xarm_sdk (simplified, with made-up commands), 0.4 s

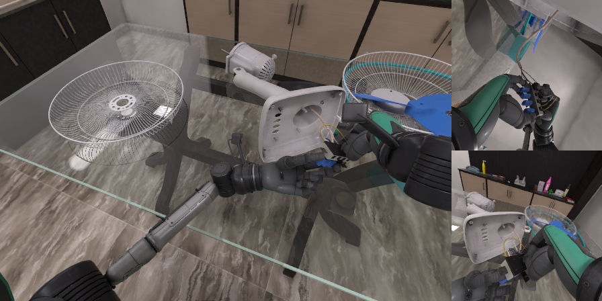R 468 -145 188, 33 29 -90, 90 -39 20, 0, tips 21 44 80, 17 51 125, 6 44 74, -10 40 66, -22 39 60. L 431 -114 180, -10 -65 76, -32 74 59, 47, tips 13 -18 124, 26 -89 125, 4 -71 123, -10 -43 56, -22 -41 51. Camera 128 16 543, 62 14 -77, 20 -98 -2
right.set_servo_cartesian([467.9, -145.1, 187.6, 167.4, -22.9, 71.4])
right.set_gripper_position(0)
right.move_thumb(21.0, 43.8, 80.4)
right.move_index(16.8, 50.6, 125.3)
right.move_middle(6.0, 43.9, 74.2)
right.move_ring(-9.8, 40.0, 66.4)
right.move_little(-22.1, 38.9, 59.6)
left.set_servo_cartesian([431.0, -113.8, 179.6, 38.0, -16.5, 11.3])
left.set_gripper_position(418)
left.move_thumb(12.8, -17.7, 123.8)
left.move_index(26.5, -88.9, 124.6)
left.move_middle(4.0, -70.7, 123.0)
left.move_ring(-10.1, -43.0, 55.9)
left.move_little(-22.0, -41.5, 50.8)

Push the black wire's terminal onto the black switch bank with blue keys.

right.set_servo_cartesian([461.3, -135.1, 169.0, 168.9, -22.6, 71.5])
right.move_thumb(21.5, 44.3, 80.5)
right.move_index(17.8, 46.2, 123.1)
right.move_middle(5.7, 43.9, 74.7)
right.move_ring(-9.8, 40.2, 66.7)
right.move_little(-22.0, 39.0, 59.5)
left.set_servo_cartesian([430.2, -119.8, 194.9, 35.6, -18.4, 11.0])
left.set_gripper_position(285)
left.move_thumb(18.0, -54.3, 111.8)
left.move_index(21.2, -57.1, 120.1)
left.move_middle(5.6, -61.1, 119.5)
left.move_ring(-10.2, -43.2, 55.8)
left.move_little(-21.7, -41.5, 50.7)
